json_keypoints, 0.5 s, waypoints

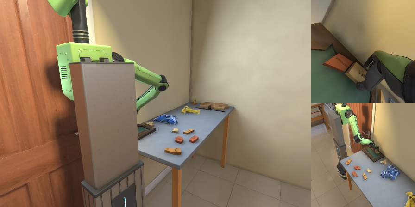R 296 -483 933, -3 -33 -94, 100 -1 -3, 29, tips 16 17 124, 15 77 125, 6 45 62, -10 43 56. Base. Camera -660 369 1420, 62 -75 -23, -78 -63 -2
{"arm": {"points": [299.9, -443.3, 1046.5, 271.8, -483.0, 934.1, 321.1, -483.3, 932.6], "thumb": [15.7, 16.7, 124.3], "index": [15.4, 77.2, 125.4], "middle": [6.1, 44.8, 62.3], "ring": [-10.0, 42.8, 55.6]}, "base": [0.0, 0.0, 0.000]}

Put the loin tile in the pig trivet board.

{"arm": {"points": [299.2, -441.5, 1033.6, 280.3, -482.2, 921.0, 314.3, -482.5, 920.5], "thumb": [16.7, 37.6, 120.3], "index": [17.4, 56.7, 121.6], "middle": [6.1, 44.8, 62.2]}}
